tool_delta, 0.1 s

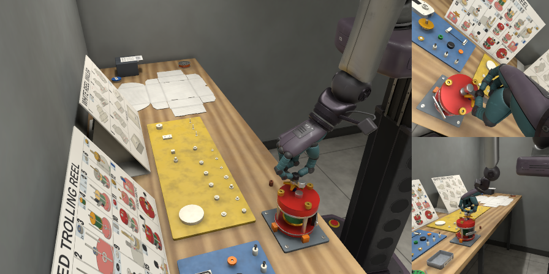R 191 479 586, 0 100 0, -96 0 -26, 5, tips 18 32 106, 18 60 108, 6 45 63, -10 43 56, -22 41 51. Base. Camera 614, -1 53 85, 100 3 0

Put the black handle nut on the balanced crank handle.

R499500503500500500495t500504498i501495497m500500500r500499500l500500500
